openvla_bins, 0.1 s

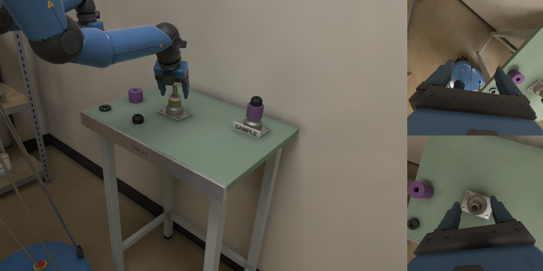R -95 -145 1044, 3 56 83, 98 14 -13, 67. L -416 -306 1200, 0 86 51, 97 13 -23, 94. Base. Camera 464, 6 -88 -48

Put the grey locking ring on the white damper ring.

121 125 115 130 124 127 183 128 128 128 128 128 128 255 128 128 128
